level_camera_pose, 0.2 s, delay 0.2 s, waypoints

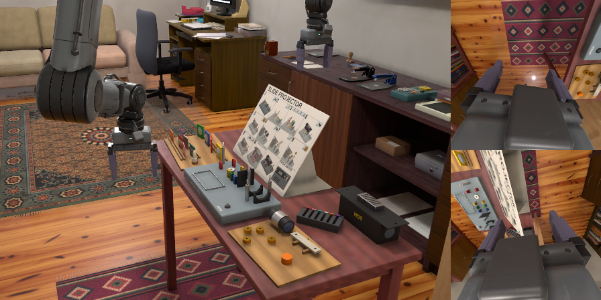R 300 332 1527, 0 100 0, 92 0 39, 94. L -236 526 1089, 0 100 0, 98 0 19, 94. Base. Camera 718, 0 39 92, 100 -1 0
R575583632500600500592500539094 L441632522500600500598500519094 B500500500

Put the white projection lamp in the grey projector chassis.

L441631522499600500598501519094 B512512469
